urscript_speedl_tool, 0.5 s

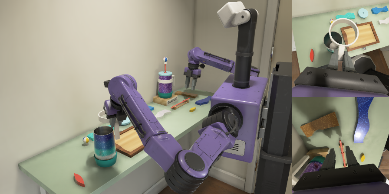R 265 563 1633, -12 99 -2, 76 8 -64, 34. L -127 456 935, -22 84 50, 91 0 41, 18. Base. Camera 659, -1 36 93, 100 3 0

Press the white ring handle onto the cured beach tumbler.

speedl(in_tool([0.000, 0.000, 0.000, 0.00, 0.00, 0.00]), a=5) # right
rq_move(163) # right
speedl(in_tool([-0.044, -0.055, 0.025, 0.00, 0.00, 0.00]), a=5) # left
rq_move(255) # left
set_base([0.000, 0.000, 0.000])
